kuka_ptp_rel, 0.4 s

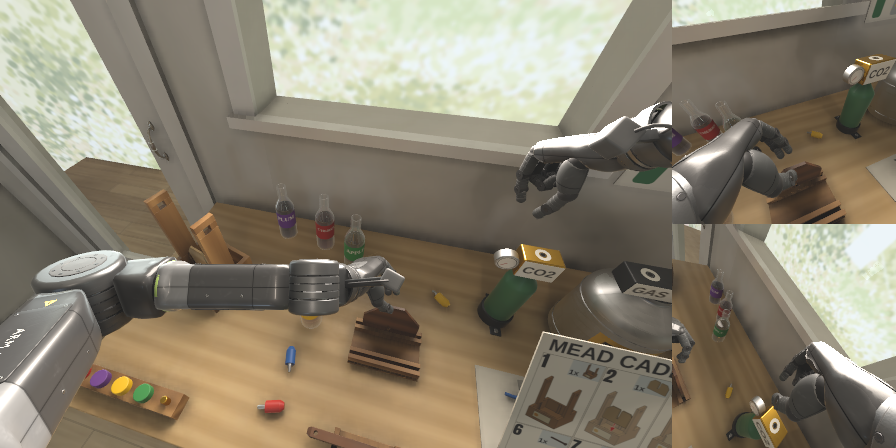R joints 91 86 -67 126 85 -78 31, 373 -341 361, 0 0 -100, 99 17 0, 11, tips 15 29 124, 15 65 126, 6 44 74, -10 40 66, -22 39 60. L joints 66 18 -90 116 31 -61 95, 339 -138 159, -17 -47 -87, -94 35 0, 24, tips 15 -28 124, 24 -66 126, 6 -66 125, -10 -41 65, -21 -40 59. Torso joints 383. Base. Head -5 46. Camera 72 -10 656, 69 -6 -72, -9 -100 0

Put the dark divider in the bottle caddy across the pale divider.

R: GRIP(10.4)
L: PTP_REL {A1 -2.18, A2 -0.19, A3 -1.10, A4 -2.13, A5 -1.66, A6 2.25, A7 -0.86}
L: GRIP(20.6)
L: SET_thumb({thumb_x -0.1, thumb_y -2.2, thumb_z 0.0})
L: SET_index({index_x 0.0, index_y 2.1, index_z 0.0})
L: SET_middle({middle_x 0.0, middle_y 2.5, middle_z 0.0})
